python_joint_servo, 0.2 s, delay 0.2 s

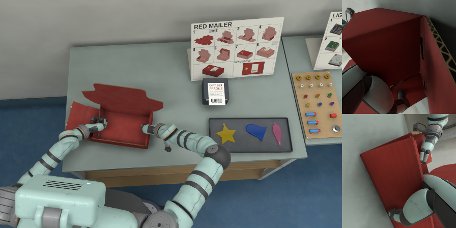R joints 78 44 -108 89 1 -1 42, 500 -67 20, 45 10 -89, -8 99 7, 7, tips 11 28 103, 17 47 104, 4 47 104. L joints 8 26 -22 105 41 -31 -74, 500 162 45, 88 12 -47, -13 99 1, 0, tips 15 -30 91, 16 -41 92, 5 -37 52. Torso joints 255. Base. Camera 66 -250 1395, 35 7 -93, 20 -98 1
right.servo_j([1.353, 0.770, -1.882, 1.555, 0.016, -0.016, 0.736])
right.gripper.move(0.007)
right.move_thumb(0.011, 0.028, 0.103)
right.move_index(0.017, 0.047, 0.104)
right.move_middle(0.004, 0.047, 0.104)
left.servo_j([0.131, 0.462, -0.392, 1.824, 0.714, -0.539, -1.290])
left.gripper.move(0.000)
left.move_thumb(0.015, -0.030, 0.091)
left.move_index(0.016, -0.041, 0.092)
left.move_middle(0.005, -0.037, 0.052)
torso.move(0.255)
base.move(0.000, 0.000, 0.000)

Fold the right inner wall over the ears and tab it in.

right.servo_j([1.290, 0.763, -1.835, 1.515, -0.025, 0.007, 0.696])
right.gripper.move(0.000)
right.move_thumb(0.013, 0.032, 0.102)
right.move_index(0.017, 0.048, 0.103)
right.move_middle(0.004, 0.046, 0.104)
left.servo_j([0.133, 0.460, -0.392, 1.822, 0.711, -0.536, -1.292])
left.gripper.move(0.001)
left.move_thumb(0.017, -0.053, 0.076)
left.move_index(0.022, -0.020, 0.069)
torso.move(0.254)
